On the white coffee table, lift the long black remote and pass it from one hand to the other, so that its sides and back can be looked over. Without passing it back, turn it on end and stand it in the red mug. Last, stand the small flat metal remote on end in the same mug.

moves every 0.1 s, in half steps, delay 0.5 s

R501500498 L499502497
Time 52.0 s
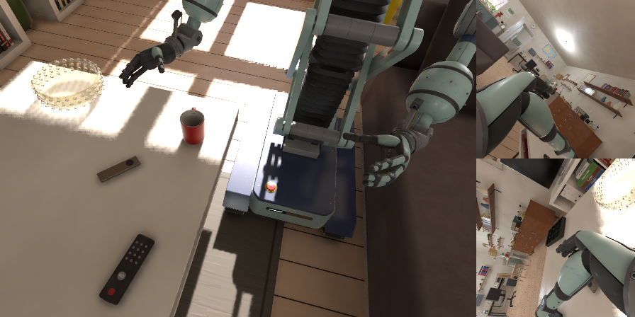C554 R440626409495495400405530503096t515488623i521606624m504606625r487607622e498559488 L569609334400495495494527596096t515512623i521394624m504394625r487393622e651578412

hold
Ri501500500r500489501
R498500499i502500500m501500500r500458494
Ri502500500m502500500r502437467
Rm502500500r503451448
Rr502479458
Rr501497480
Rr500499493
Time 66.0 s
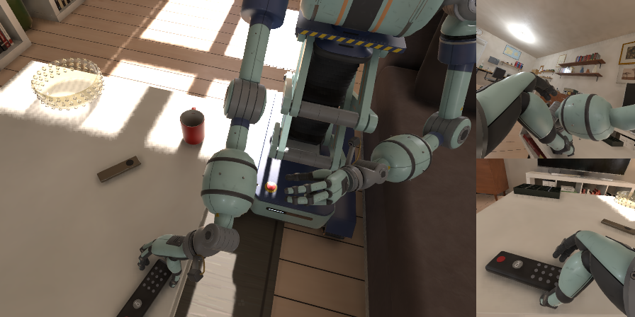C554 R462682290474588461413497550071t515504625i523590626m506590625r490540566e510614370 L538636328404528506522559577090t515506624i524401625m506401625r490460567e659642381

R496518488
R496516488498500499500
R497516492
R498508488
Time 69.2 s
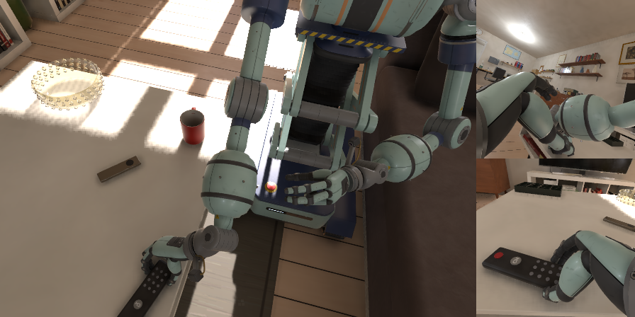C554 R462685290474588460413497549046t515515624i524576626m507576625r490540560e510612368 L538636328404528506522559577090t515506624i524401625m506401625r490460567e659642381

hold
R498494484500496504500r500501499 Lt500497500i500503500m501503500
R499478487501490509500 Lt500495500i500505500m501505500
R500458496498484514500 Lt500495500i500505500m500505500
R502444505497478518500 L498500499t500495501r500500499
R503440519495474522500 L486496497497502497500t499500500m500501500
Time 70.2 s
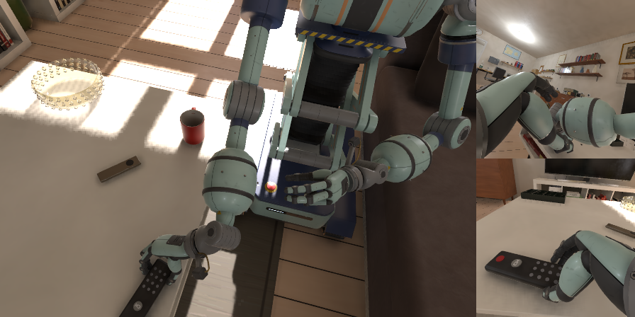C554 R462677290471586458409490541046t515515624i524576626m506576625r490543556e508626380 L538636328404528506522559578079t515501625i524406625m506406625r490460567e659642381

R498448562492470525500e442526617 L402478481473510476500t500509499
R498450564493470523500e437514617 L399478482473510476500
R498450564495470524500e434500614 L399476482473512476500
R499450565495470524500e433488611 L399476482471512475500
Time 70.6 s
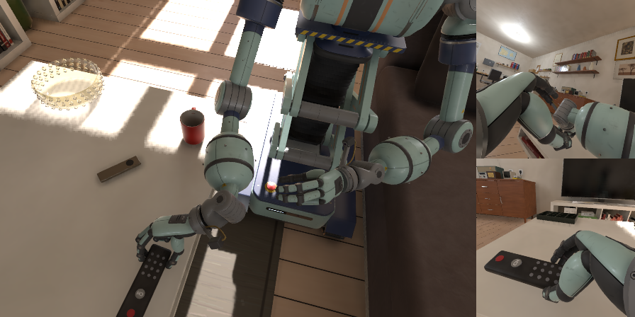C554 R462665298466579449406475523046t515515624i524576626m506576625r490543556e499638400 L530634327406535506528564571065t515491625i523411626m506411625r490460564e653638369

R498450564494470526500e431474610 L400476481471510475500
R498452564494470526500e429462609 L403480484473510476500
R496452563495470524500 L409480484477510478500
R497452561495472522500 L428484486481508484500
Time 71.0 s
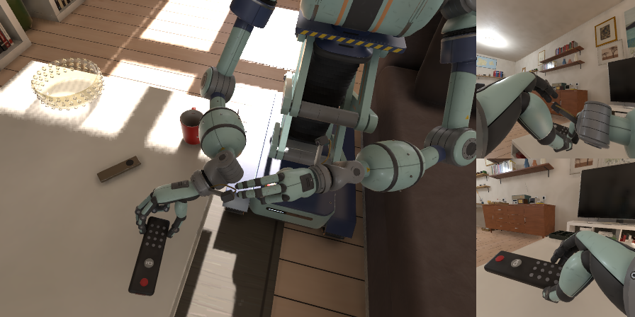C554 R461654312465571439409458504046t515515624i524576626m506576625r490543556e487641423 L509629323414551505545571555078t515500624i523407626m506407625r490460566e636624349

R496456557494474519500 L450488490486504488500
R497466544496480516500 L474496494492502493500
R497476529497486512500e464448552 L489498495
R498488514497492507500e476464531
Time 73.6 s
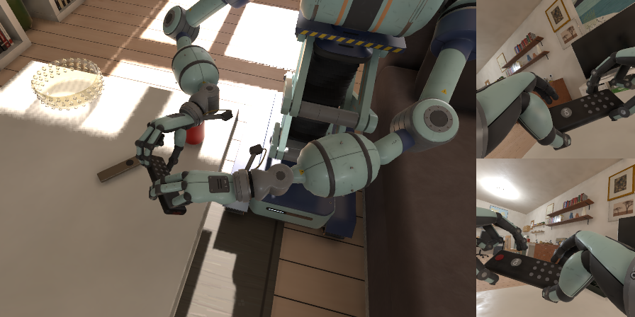C554 R461632339473554420434429474046t515514624i524576626m506576625r490543556e461621459 L473631317429570503568569525065t515492624i523411626m506412625r490460566e599600342

Lt500494500i500504500m500505500
Lm500505500
Lt500495500i500504500m500505500
Lt500496500i500504500m500505500
Lt500496500i500504500m500505500
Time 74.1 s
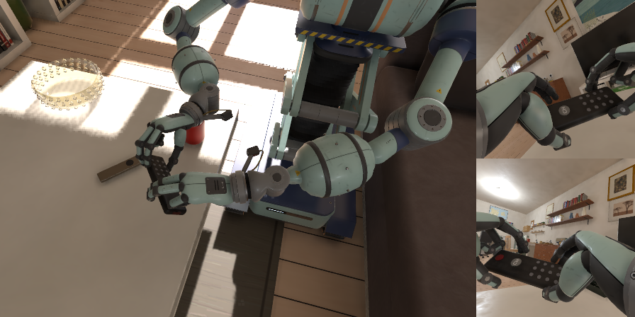C554 R461632339473554420434429474046t515514624i524576626m506576625r490543556e461621459 L472632317429570502568569525066t515494624i523412626m506412625r490460566e597601344

Lt500496500i500504500m500505500
Lt500501500i501505500m500505500
Li501505500m500500499
Li500505500m500499500
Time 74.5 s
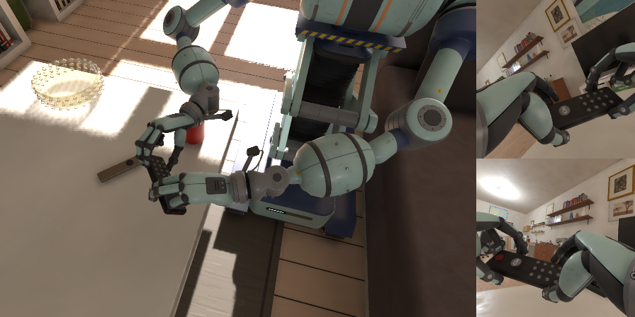C554 R461632339473554420434429474046t515514624i524576626m506576625r490543556e461621459 L472632317429570502568569525054t515487624i523417626m506419625r490460566e597601344

Lt500494500i500502500m500503500
Lt501484499i499506499m500508499r500500498
Lt501475496i499510498m500512497r500500497
Lt502474495i499512498m500512497r500500497
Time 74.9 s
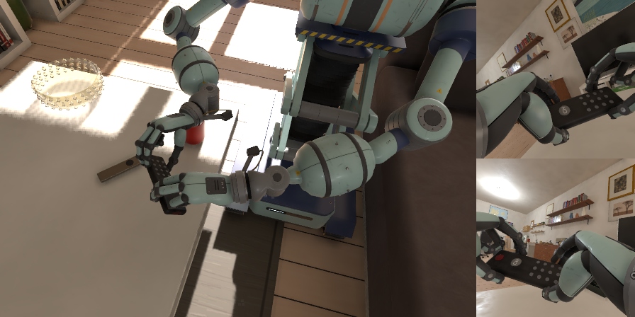C554 R461632339473554420434429474046t515514624i524576626m506576625r490543556e461621459 L472632317429570502568569525050t515488624i524422626m506423625r490460566e597601344

Lt502474494i499514497m500514496r500500497
Lr500500497
Lm499514496r500500497
Lr500499497
hold
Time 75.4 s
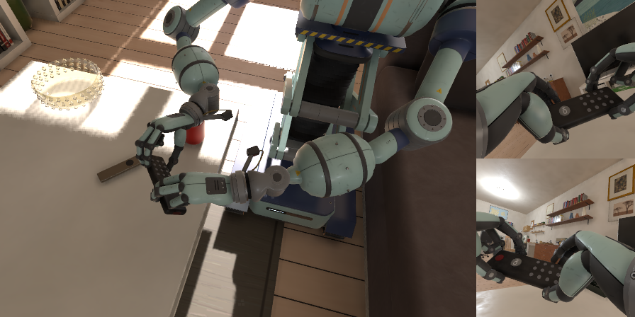C554 R461632339473554420434429474046t515514624i524576626m506576625r490543556e461621459 L472632317429570502568569525047t515485625i524423626m506424625r490460564e597601344

Rt501513498i499493499m500494499 Lr500499497
Rt501500500i500499500m500499500
Rt500499500i500501500m500501500
Lr500499499
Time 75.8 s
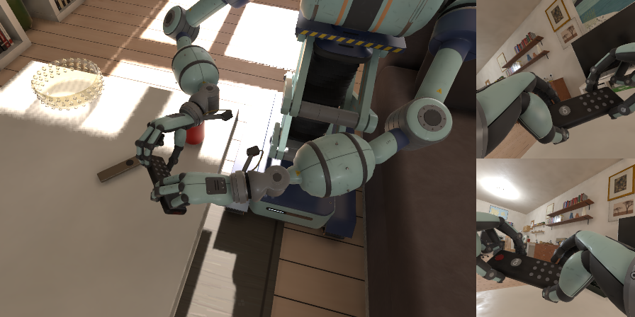C554 R461632339473554420434429474046t515514624i524576626m506576625r490543556e461621459 L472632317429570502568569525046t515485624i524424625m506424625r490460559e597601344

Rt500501500i500501500m500501500
Rt501500500i500502500m500501500
Rt500496500i500505500m500505500
Rt500493500i500509500m500509500r500498504
Rt500491500i500510500m500511500r500499505
Rt500491500i500511500m500511500r500499505
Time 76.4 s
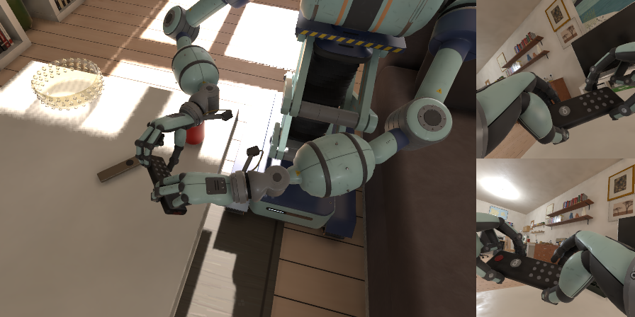C554 R461632339473554420434429474051t515511625i524577626m506577625r490543556e461621459 L472632317429570502568569525046t515486624i524424625m506424625r490458556e597601344

Rt500491500i500510500m500511500r500499505
Rt500495500r500499505
hold
hold
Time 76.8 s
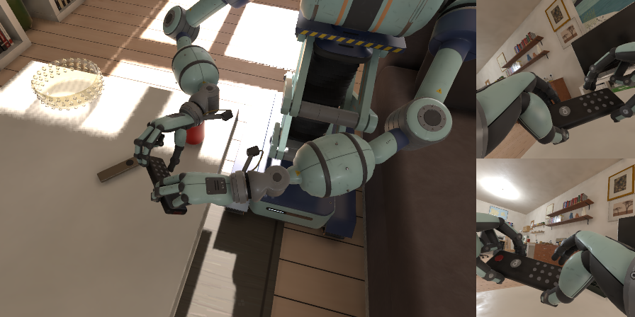C554 R461632339473554420434429474066t515505625i524586626m506586625r490541559e461621459 L472632317429570502568569525046t515486624i524424625m506424625r490458556e597601344

hold
hold
hold
hold
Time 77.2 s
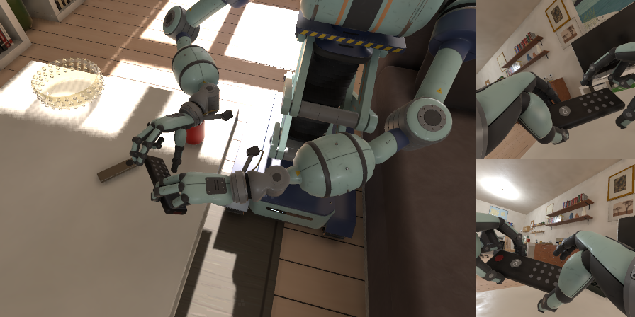C554 R461632339473554420434429474084t515497625i524596626m506596625r490541566e461621459 L472632317429570502568569525046t515486624i524424625m506424625r490458556e597601344

R501498507
R502490522
R502480544502500501500
R501474565504498502500
R495484565507492503500e460402566
R484504545514480508500
R475522524520474510500 L497502503498502499500
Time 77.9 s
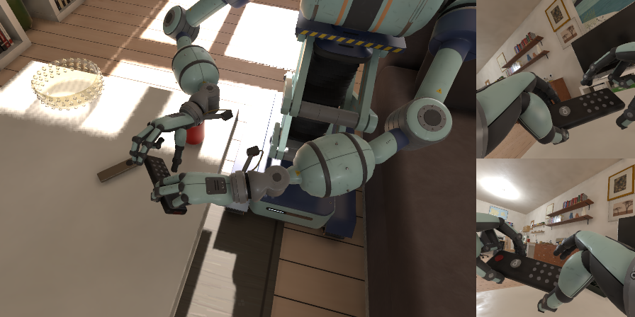C554 R461632340473554420434429474084t515497625i524596626m506596625r490541566e461619461 L472632317429570502568569525046t515486624i524424625m506424625r490458556e597601344

R475530514521472511500e470404525 L497500512493506501500
R476530512520470510500e496438537 L500496526487512505500
R476530512520470510500e515468554 L501496539480516507500
R472532515521472513500e527490556 L499494549475520507500
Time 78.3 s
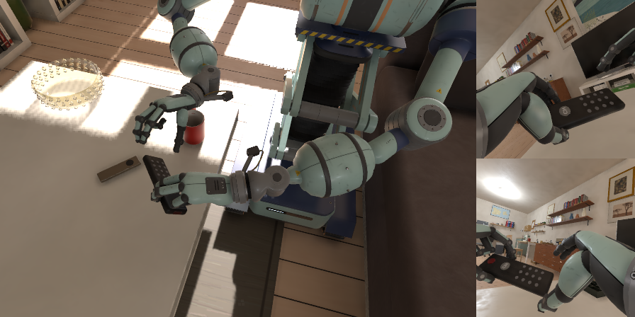C554 R460628353476557421437429468084t515497625i524596626m506596625r490541566e453601471 L472632317429570502568569525046t515486624i524424625m506424625r490458556e597601344

R470532516521472513500e533506557 L500494554473522508500
R471530514521472511500e528504548 L501494555473524508500
R472530515521472511500e522504535 L501496556473524508500
R473530513520472510500e520508530 L501494556473522508500
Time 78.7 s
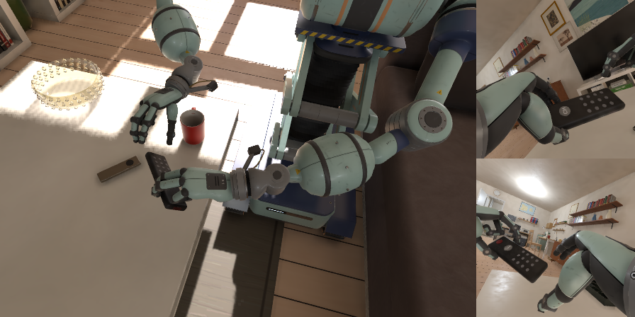C554 R456633357486565425450430448084t515497625i524596626m506596625r490541566e448588474 L472632321428569502568571518046t515486624i524424625m506424625r490458556e598602344

R473532513520472510500 L501494556473522508500
R473530513521472511500 L501492555473524508500
R473530513521470511500 L501494555473524508500
R473530513521470511500 L501496555473524508500
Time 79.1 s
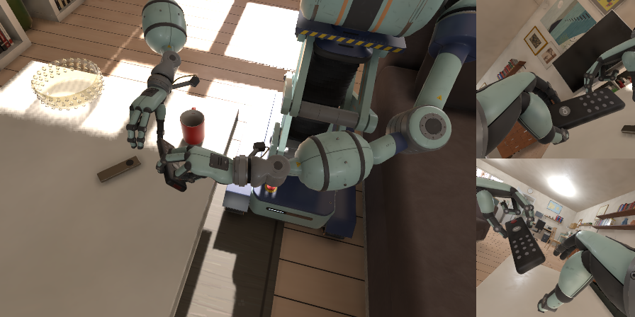C554 R449640361495577436473437427084t515497625i524596626m506596625r490541566e451585481 L473630334424565500564576490046t515486624i524424625m506424625r490458556e601607345

R476530512520470510500 L501494556473524508500
R476528512520472510500 L499494556473524508500
R475530514521472511500 L499494556472524510500
R475530514521470511500 L501494555472522510500
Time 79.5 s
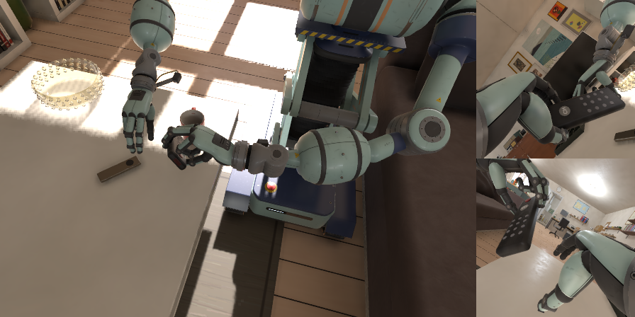C554 R443647365500585448494448415084t515497625i524596626m506596625r490541566e453590482 L473628347420560500555575463046t515486624i524424625m506424625r490458556e602608345

R474530511521470511500 L501494555473522508500
R474530511521472513500 L501492555473524508500
R474532511521472513500e486490475 L501492556473524508500
R475532509520472510500 L501494556473522508500
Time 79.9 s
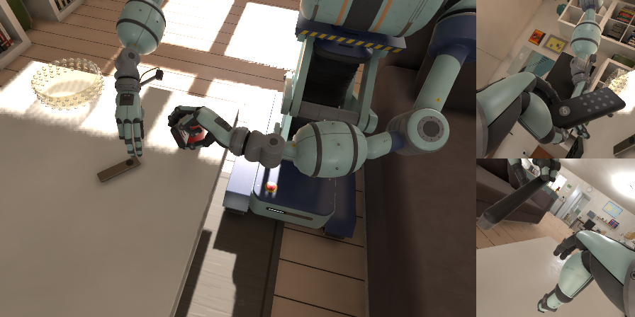C554 R438653368503592462517462409084t515497625i524596626m506597625r490541566e452592478 L473627359416555503542568440046t515486624i524424625m506424625r490458556e601608346

R475530507518474509500 L499494556471522508500
R481526505514480508500 L500494554471524508500
R485520500510486506500 L501492555473524508500
R490512498507492503500 L501494555473522508500
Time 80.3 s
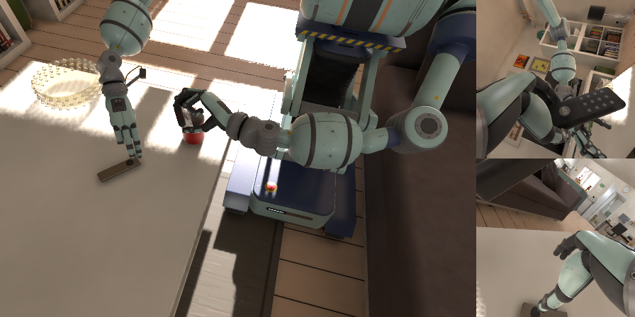C554 R433659372501597475537477410084t515497625i524596626m506597625r490541566e448589471 L474625370414550506528557423046t515486624i524424625m506424625r490458556e600606346

R495506496504496502500 L501494556473522508500
L500492554473524508500
L499492556473524508500e471464503
L500498552474522506500e472472506
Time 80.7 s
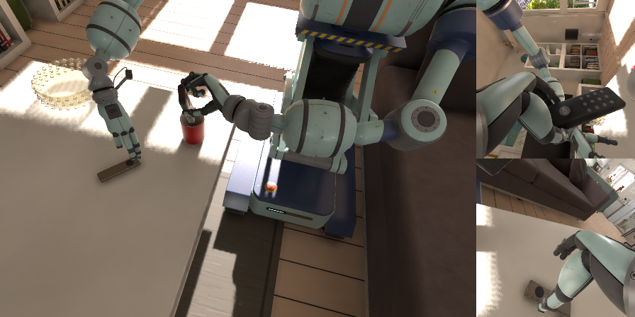C554 R428665375497599489556492417084t515497625i524596626m506597625r490541566e444586462 L474623384412546511508537408046t515486624i524424625m506424625r490458556e595601345

L501506550475520507500e474484511
L500518537481516505500e481500514
L499526519490508503500e491518516
R498506495 L497526503496502500500e497520512
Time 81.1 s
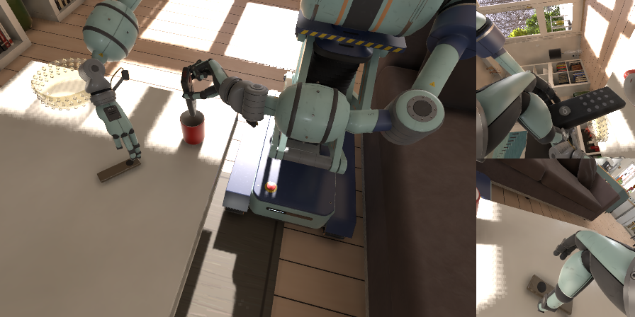C554 R428666376496599491558495419084t515497625i524596626m506597625r490541566e443586461 L474621397411543517490517402046t515486624i524424625m506424625r490458556e590596346

Le498506506
hold
L499500497
hold
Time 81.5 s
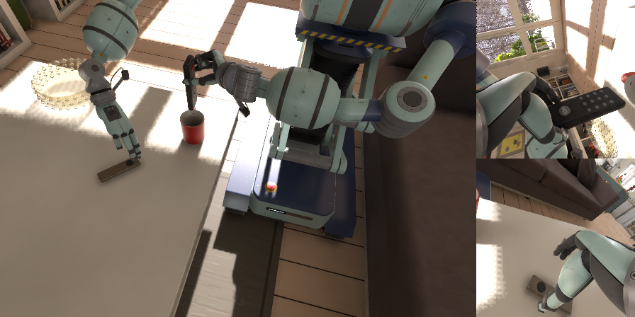C554 R428666375496599491558495419084t515497625i524596626m506597625r490541566e443586461 L475624407412542522476501403046t515486624i524424625m506424625r490458556e586597349

L498510495501500503500
L496524488500500504500
L498542484500500506500
L503556488501500509500
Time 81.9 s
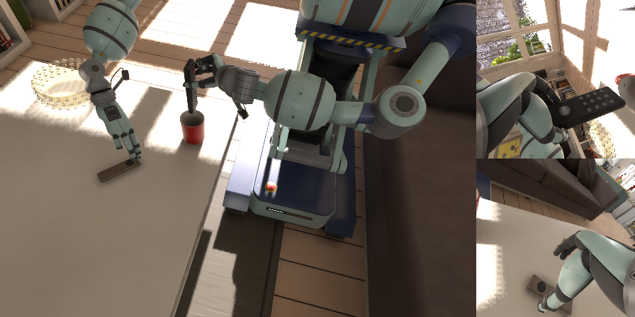C554 R428666376496599491558495419084t515497625i524596626m506597625r490541566e443586461 L475626407412542521476499403046t516486624i524424625m506424625r490458556e586599350

L506566492501500509500
L509566493501500507500
L509564495501500507500
L508562497501500507500
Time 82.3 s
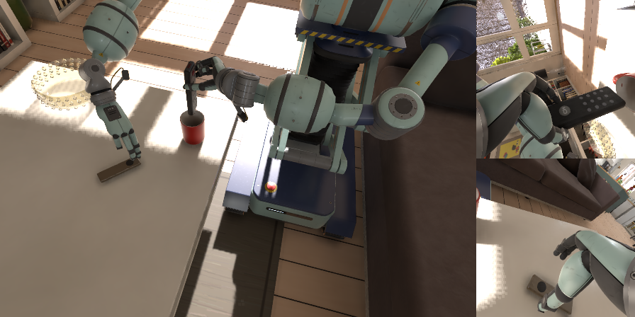C554 R428666376496599491558495419084t515497625i524596626m506597625r490541566e443586461 L475629406411541522476499403046t516486624i524424625m506424625r490458556e587602351

L508558497501500507500
L509550495501500507500
L506536496
hold
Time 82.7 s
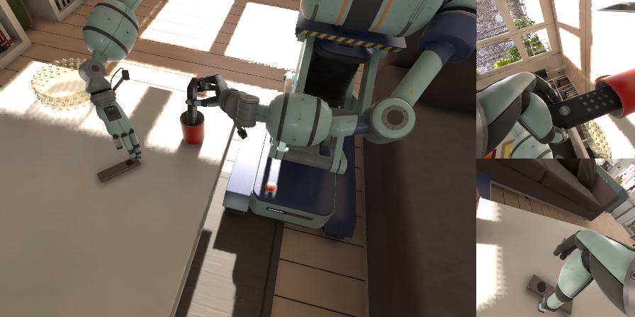C554 R428666376496599491558495419084t515497625i524596626m506597625r490541566e443586461 L476643404409534522476498403046t516486624i524424625m506424625r490458556e591615358

hold
hold
hold
hold
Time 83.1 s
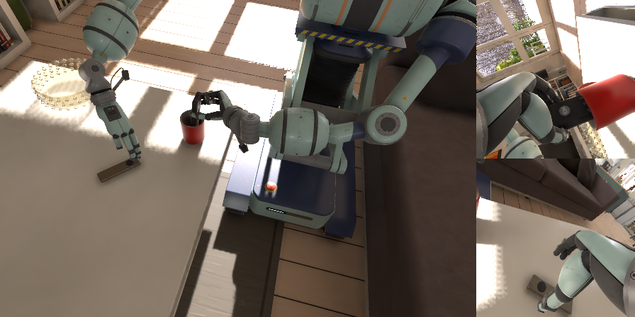C554 R428666376496599491558495419084t515497625i524596626m506597625r490541566e443586461 L479655404407529522476498403046t516486624i524424625m506424625r490458556e593622363

L496500498
hold
hold
L499500497t500474495i498512498m500512497r500499500
hold
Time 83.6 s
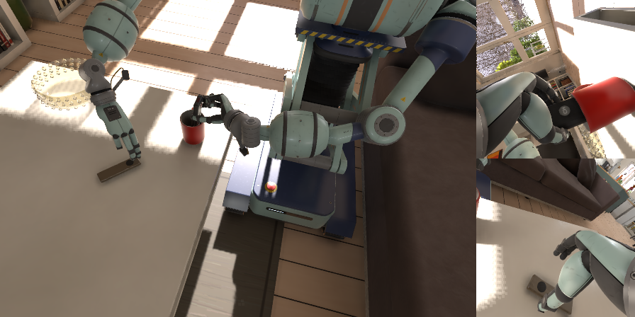C554 R428666376496599491558495419084t515497625i524596626m506597625r490541566e443586461 L479656404407529522476498403046t516486624i524424625m506424625r490458556e593622363

hold
L499504497
L499508497
L499510497
L498508499
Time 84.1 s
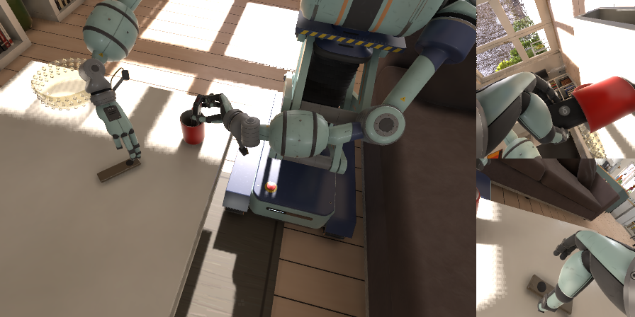C554 R428666376496599491558495419084t515497625i524596626m506597625r490541566e443586461 L478655404407529522476498403046t515486624i524424625m506424625r490457556e593622363

L498508499499498502500
L498508499e502498494
L499500497500500500500e502498496
hold
